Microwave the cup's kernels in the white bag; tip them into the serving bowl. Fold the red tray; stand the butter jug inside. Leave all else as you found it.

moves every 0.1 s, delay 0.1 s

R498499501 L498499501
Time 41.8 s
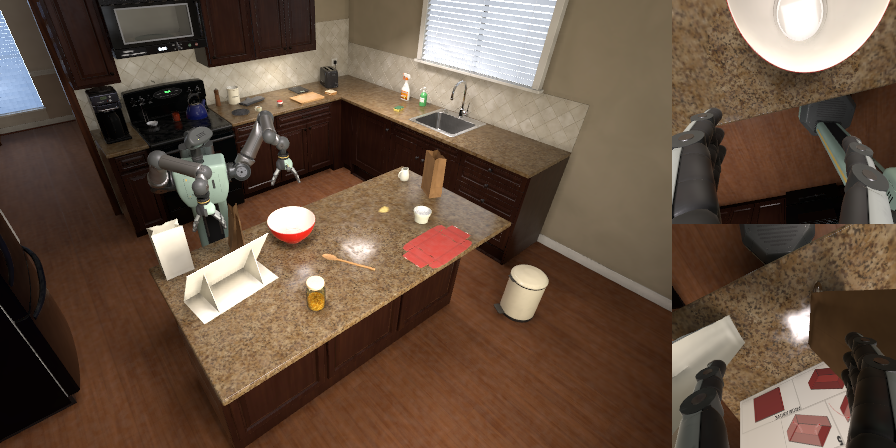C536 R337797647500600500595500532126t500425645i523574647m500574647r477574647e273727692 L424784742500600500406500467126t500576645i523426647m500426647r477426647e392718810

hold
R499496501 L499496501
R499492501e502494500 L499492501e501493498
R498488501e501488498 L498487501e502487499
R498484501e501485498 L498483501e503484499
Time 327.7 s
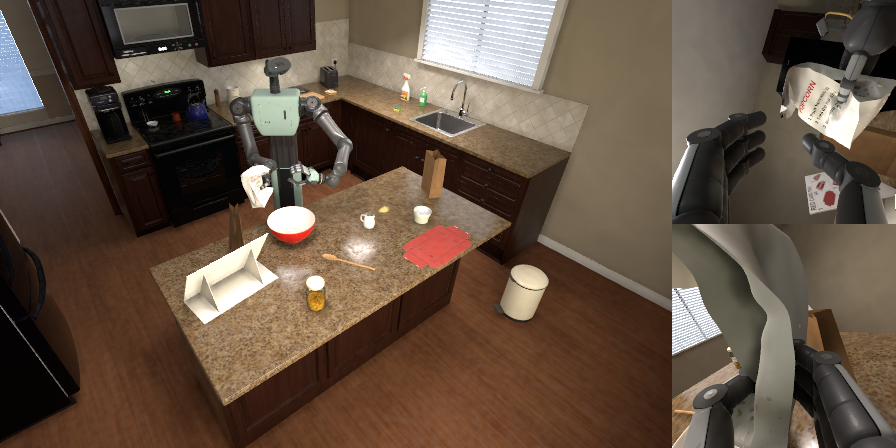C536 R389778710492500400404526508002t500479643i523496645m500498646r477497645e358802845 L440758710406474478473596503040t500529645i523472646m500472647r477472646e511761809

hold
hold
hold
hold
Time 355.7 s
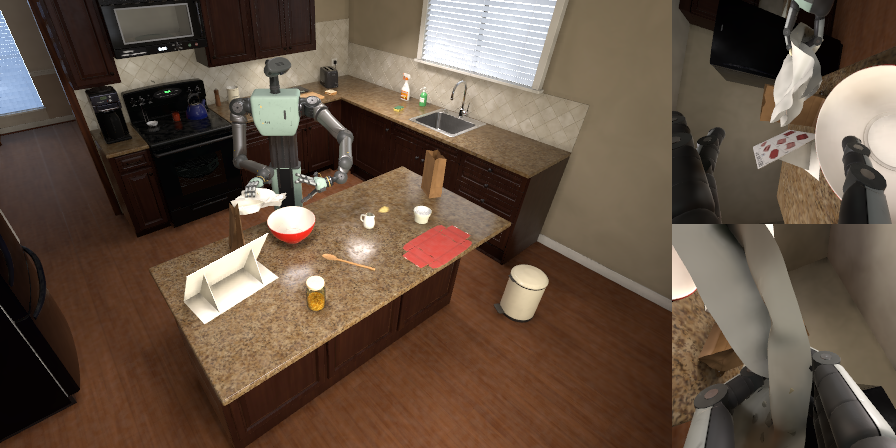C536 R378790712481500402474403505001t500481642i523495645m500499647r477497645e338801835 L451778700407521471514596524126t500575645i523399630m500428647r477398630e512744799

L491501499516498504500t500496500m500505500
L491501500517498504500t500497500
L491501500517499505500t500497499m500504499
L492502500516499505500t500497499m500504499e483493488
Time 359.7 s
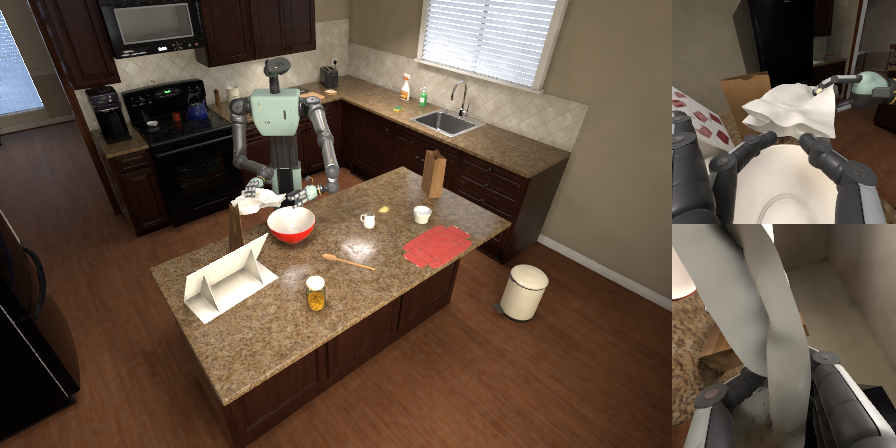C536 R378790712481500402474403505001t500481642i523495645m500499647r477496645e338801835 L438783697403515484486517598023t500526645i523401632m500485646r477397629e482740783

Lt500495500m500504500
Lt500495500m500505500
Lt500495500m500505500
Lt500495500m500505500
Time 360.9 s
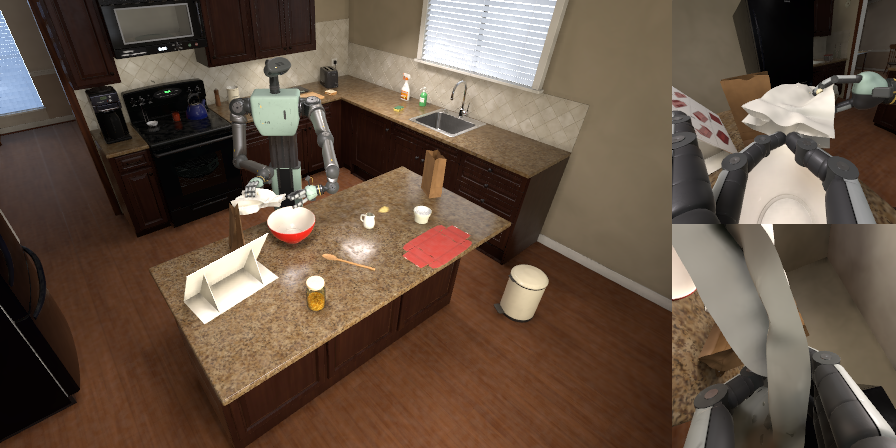C536 R378790712481500402474403505001t500481642i523495645m500499647r477496645e338801835 L438783697403515484486517598000t500510645i523401632m500495647r477397629e482740783

Lt500497498i500500499m500507497r500505504
Lt500497498i500501501r500506505
Li500502501r500506505
Lr500506505
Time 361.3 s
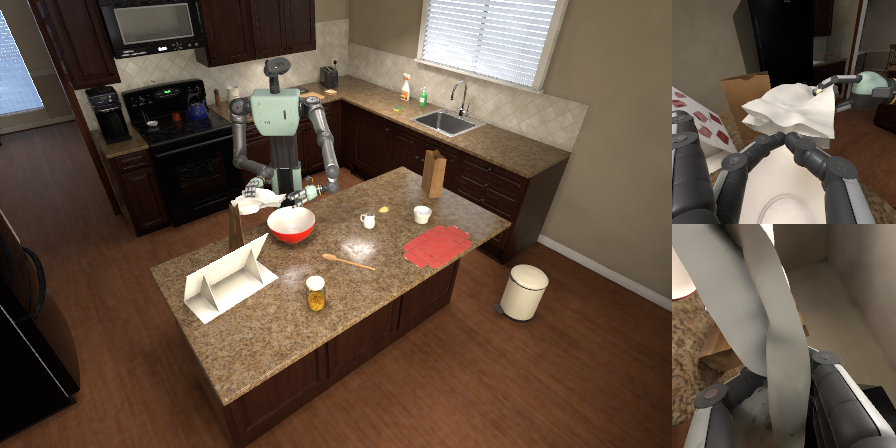C536 R378790712481500402474403505001t500481642i523495645m500499647r477496645e338801835 L438783697403515484486517598000t500509645i523403634m500495647r477401632e482740783

Li500501500r500506504
Li500505503r500503502
Lr500502501
Lt500497499m500505498r500501501
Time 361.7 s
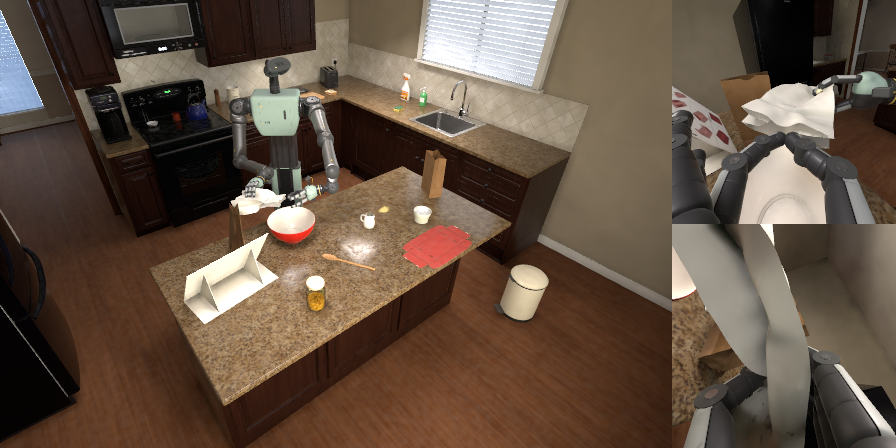C536 R378790712481500402474403505001t500481642i523495645m500499647r477496645e338801835 L438783697403515484486517598000t500509645i523405635m500495647r477408637e482740783

Li500502502
Li500501501
hold
Lt500498499
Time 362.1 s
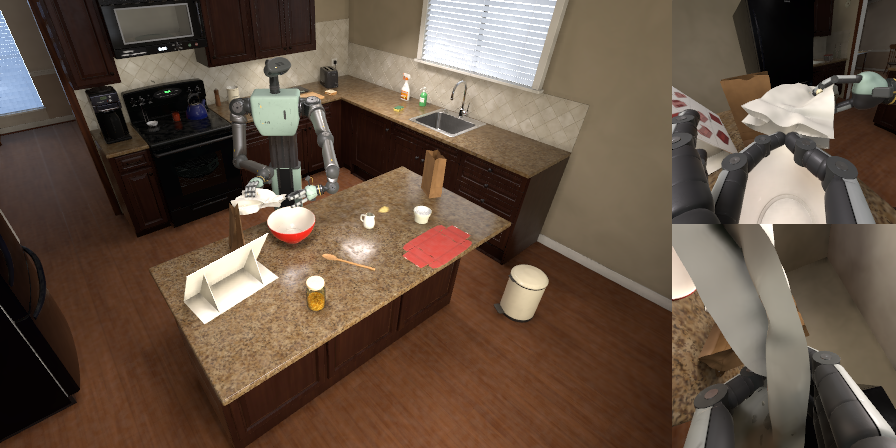C536 R378790712481500402474403505001t500481642i523495645m500499647r477496645e338801835 L438783697403515484486517598000t500509645i523409638m500495647r477409638e482740783

hold
hold
Lm500504498
hold
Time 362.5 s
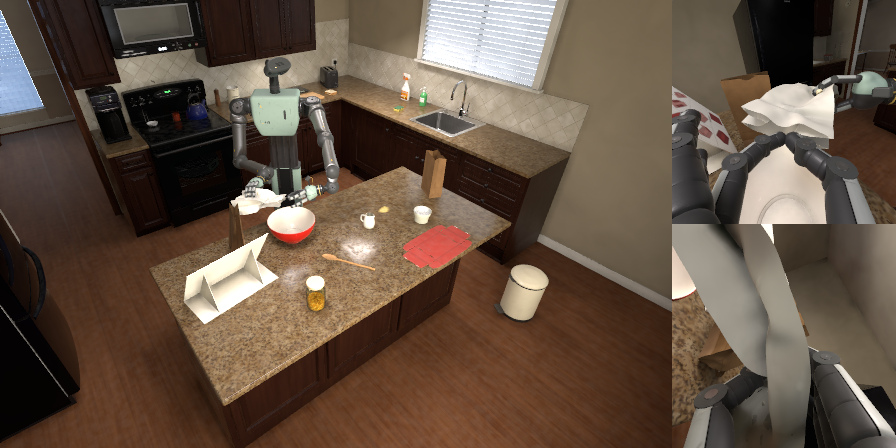C536 R378790712481500402474403505001t500481642i523495645m500499647r477496644e338801835 L438783697403515484486517598000t500510645i523409638m500496647r477409638e482740783

hold
hold
hold
hold
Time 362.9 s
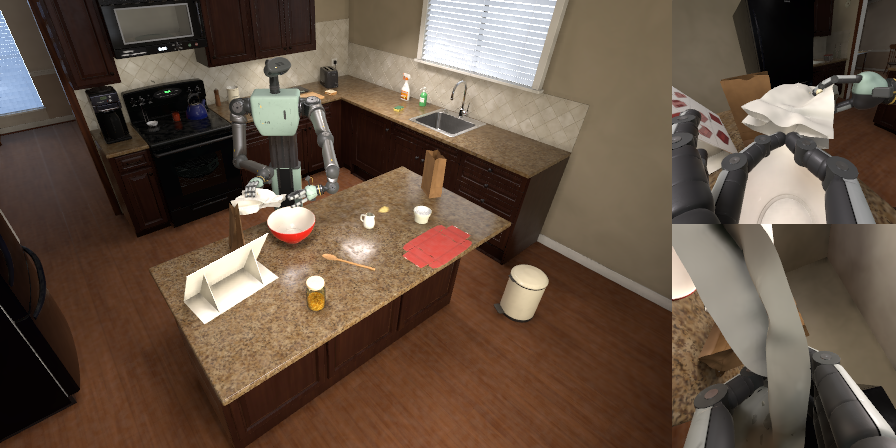C536 R378790712481500402474403505001t500481642i523495645m500499647r477496645e338801835 L438783697403515484486517598000t500510645i523409638m500496646r477409638e482740783

hold
hold
hold
hold
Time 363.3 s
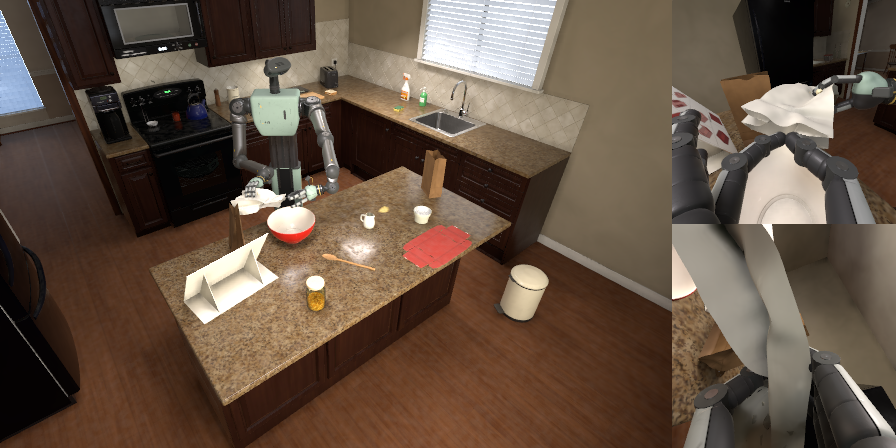C536 R378790712481500402474403505001t500481642i523495645m500499647r477496645e338801835 L438783697403515484486517598000t500510645i523409638m500496646r477409638e482740783

hold
hold
hold
L490508494500497499500
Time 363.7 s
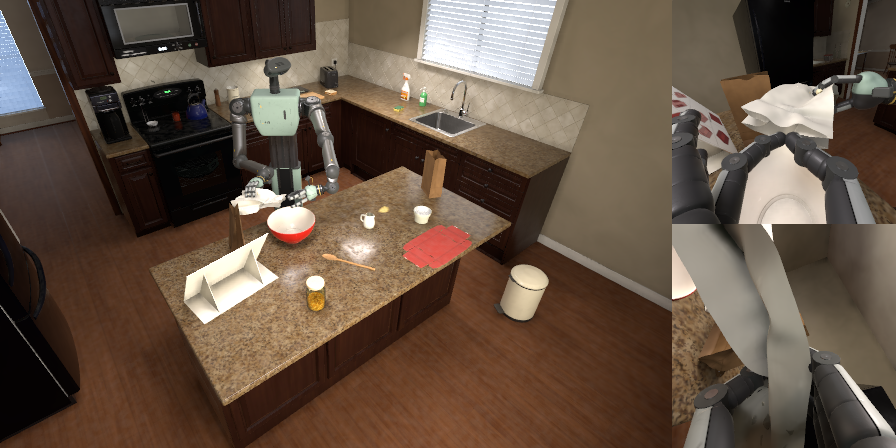C536 R378790712481500402474403505001t500481642i523495645m500499647r477496645e338801835 L438783697403515484486517598000t500510645i523409638m500496646r477409638e482740783

L482517487500495499500t500498498e483514500
L479517492e487515502
L482512500e491510501
L484505504499499500500t500498499m500503498e492505500
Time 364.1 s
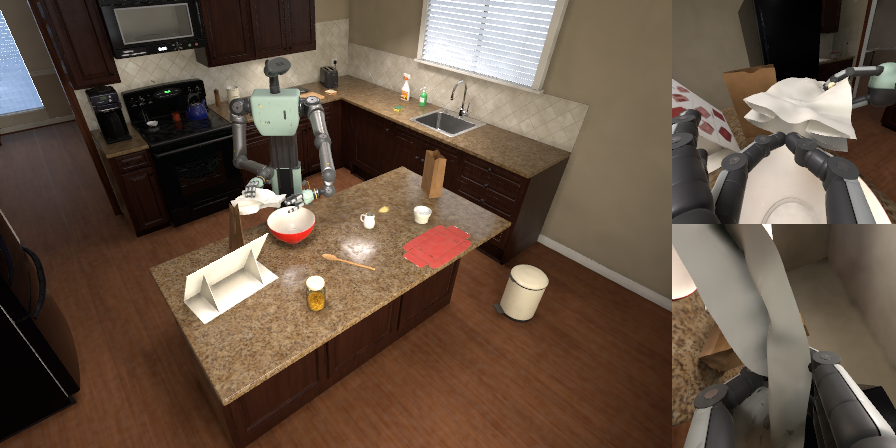C536 R378790712481500402474403505001t500481642i523495645m500499647r477496645e338801835 L432789692403516480483517597000t500510644i523409638m500496646r477409638e478743783

L486501506
L488499505m500504498
L488499505t500488495i500499500m500519491r500500499
L486498505500500500500t500479488i500502501m500532479r500501500
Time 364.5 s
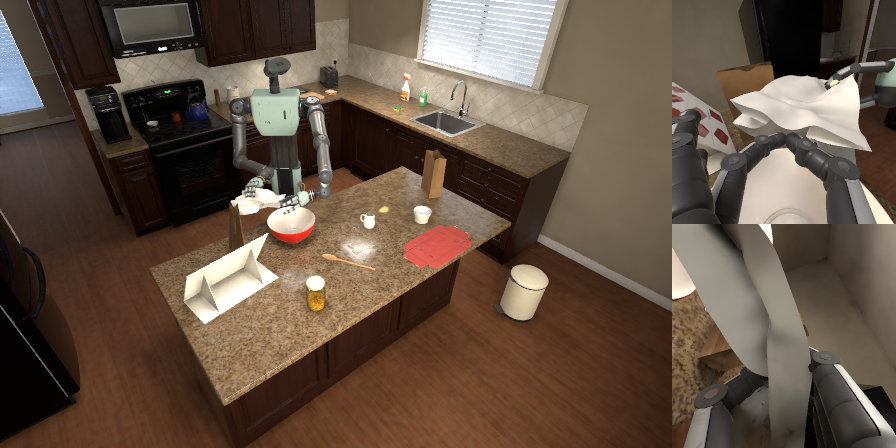C536 R378790712481500402474403505001t500481642i523495645m500499647r477496645e338801835 L427791693404516479482517597000t500510644i523409638m500496646r477409638e476744783

L485498505t500474484i500505503m500537472r500504503
L484499505t500474485r500507504
L483499506i500507504r500507504
L482499506i500507504m500537473r500505503e489501498
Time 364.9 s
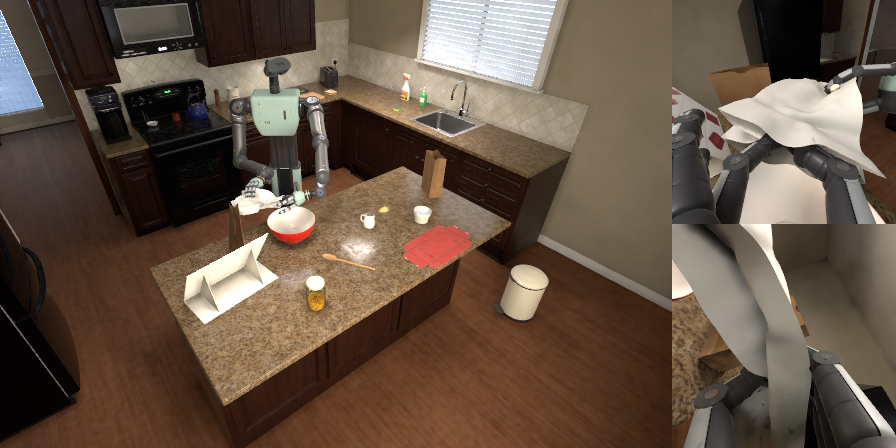C536 R378790712481500402474403505001t500481642i523495644m500499647r477496645e338801835 L421791694404516479482517597000t500508643i523412640m500498645r477411639e474745783

L482499505i500506503r500506503
L482498505i500505502m500537472
L484499506r500503501
L490499505i500502501r500502501
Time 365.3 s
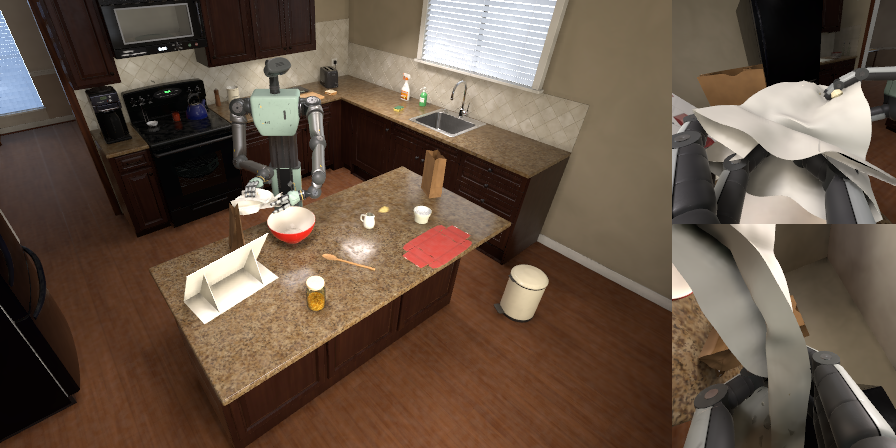C536 R378790712481500402474403505001t500481642i523495644m500499647r477496645e338801835 L414792695403516479482517597000t500508643i523419644m500497646r477419644e471745783

L496498504
hold
Lr500501500
hold
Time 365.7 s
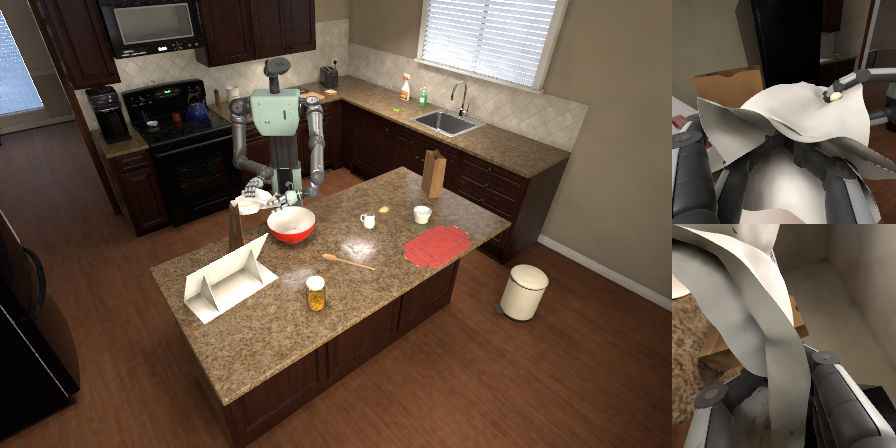C536 R377790712481500402474403505001t500481642i523495644m500499647r477496645e338801835 L411792695403516479482517597000t500508643i523422645m500497646r477422645e469745783

hold
hold
hold
hold
